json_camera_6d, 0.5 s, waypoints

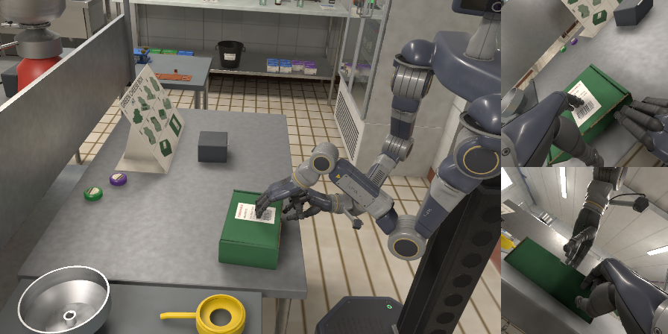R 118 144 1287, -88 46 10, -44 -71 -55, 7, tips 15 31 125, 16 61 125, 6 44 75, -10 40 66, -21 40 59. L 89 133 1208, 3 85 52, 96 11 -24, 96, tips 15 12 123, 21 -106 124, 4 -108 125, -13 -107 122, -28 -105 102. Base. Camera 840, 6 -85 -53
{"right": {"position": [0.118, 0.144, 1.287], "rotation": [0.185, 0.532, -0.826, -0.437, -0.709, -0.554], "gripper": 0.007, "thumb": [0.015, 0.031, 0.125], "index": [0.016, 0.061, 0.125], "middle": [0.006, 0.044, 0.075], "ring": [-0.010, 0.040, 0.066], "little": [-0.021, 0.040, 0.059]}, "left": {"position": [0.089, 0.133, 1.208], "rotation": [0.262, -0.509, 0.820, 0.965, 0.113, -0.238], "gripper": 0.096, "thumb": [0.015, 0.012, 0.123], "index": [0.021, -0.106, 0.124], "middle": [0.004, -0.108, 0.125], "ring": [-0.013, -0.107, 0.122], "little": [-0.028, -0.105, 0.102]}, "base": [0.000, 0.000, 0.000]}

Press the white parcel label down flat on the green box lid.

{"right": {"position": [0.118, 0.144, 1.287], "rotation": [0.185, 0.532, -0.826, -0.438, -0.708, -0.554], "gripper": 0.006, "thumb": [0.015, 0.031, 0.125], "index": [0.015, 0.062, 0.125], "middle": [0.006, 0.044, 0.075], "ring": [-0.010, 0.041, 0.066], "little": [-0.021, 0.040, 0.060]}, "left": {"position": [0.125, 0.141, 1.208], "rotation": [0.262, -0.511, 0.819, 0.964, 0.097, -0.248], "gripper": 0.096, "thumb": [0.015, 0.012, 0.123], "index": [0.021, -0.106, 0.124], "middle": [0.004, -0.101, 0.126], "ring": [-0.013, -0.107, 0.122], "little": [-0.028, -0.105, 0.102]}, "base": [0.000, 0.000, 0.000]}
